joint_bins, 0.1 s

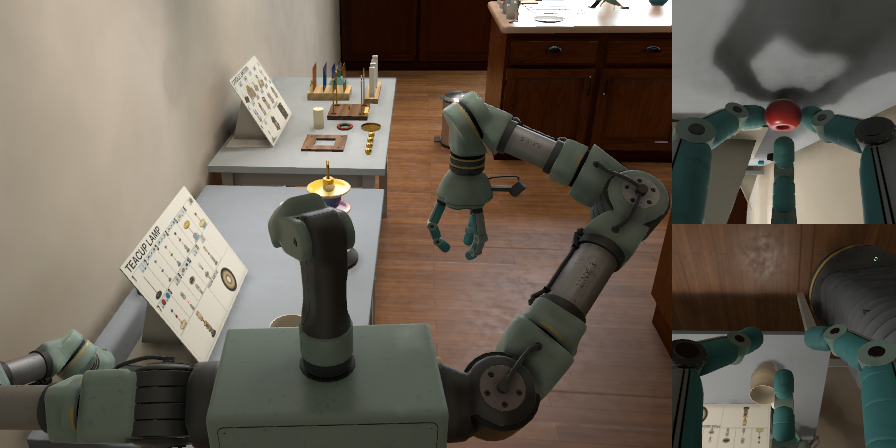R joints 125 46 -91 103 -111 136 47, 418 -237 1120, 0 0 -100, -80 59 0, 39, tips 0 -28 146, 24 14 146, -23 14 146. L joints 43 84 -68 109 -148 46 161, 488 502 769, 63 7 -78, -48 82 -31, 25, tips 0 23 146, 21 -12 146, -13 -7 143. Torso joints 279. Base. Camera -598 -21 1704, 89 1 -47, 0 -100 -3

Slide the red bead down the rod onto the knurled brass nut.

128 128 128 128 128 128 128 70 128 128 128 128 128 128 128 128 128 128 128 128 128 127 128 129 18 128 128 128 128 128 128 128 128 128 128 128 128 128
